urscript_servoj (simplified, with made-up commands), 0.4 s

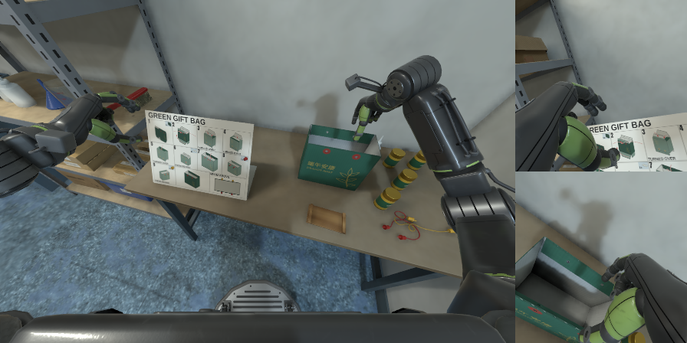R joints 60 44 -32 97 42 -99 40, 568 -319 1051, 0 2 -100, 96 -27 0, 52, tips 15 -1 124, 15 88 122, 6 44 75, -10 40 66, -21 39 60. L joints 58 100 -52 140 28 -34 94, 450 294 1152, 63 -33 -70, -77 -17 -62, 58, tips 15 -10 124, 24 -83 126, 6 -83 125, -10 -41 66, -22 -39 59. Torso joints 426. Base. Head 0 50. Camera 100 2 1391, 64 0 -77, 0 -100 0
right: servoj([1.0472, 0.7737, -0.5658, 1.6948, 0.7278, -1.7211, 0.7031])
right: rq_move(116)
right: set_thumb([0.015, -0.001, 0.124])
right: set_index([0.015, 0.088, 0.122])
right: set_middle([0.006, 0.044, 0.075])
right: set_ring([-0.010, 0.040, 0.066])
right: set_little([-0.021, 0.039, 0.060])
left: servoj([1.0208, 1.7392, -0.9082, 2.4437, 0.4947, -0.5999, 1.6474])
left: rq_move(101)
left: set_thumb([0.015, -0.010, 0.124])
left: set_index([0.024, -0.083, 0.126])
left: set_middle([0.006, -0.083, 0.125])
left: set_ring([-0.010, -0.041, 0.066])
left: set_little([-0.022, -0.039, 0.059])
set_torso([0.426])
set_base([0.000, 0.000, 0.0000])
set_head([-0.0012, 0.8712])

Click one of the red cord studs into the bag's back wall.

right: servoj([0.7727, 1.0500, -0.3353, 1.9291, 1.0035, -1.6165, 0.6827])
right: rq_move(184)
right: set_thumb([0.016, 0.016, 0.107])
right: set_index([0.018, 0.069, 0.107])
right: set_middle([0.006, 0.043, 0.075])
left: servoj([1.0196, 1.7354, -0.9124, 2.4422, 0.4866, -0.6014, 1.6504])
left: set_thumb([0.015, -0.010, 0.125])
left: set_index([0.023, -0.082, 0.125])
left: set_middle([0.006, -0.082, 0.125])
left: set_ring([-0.010, -0.041, 0.065])
set_torso([0.428])
set_base([0.000, 0.000, 0.0003])
set_head([0.0003, 0.8707])
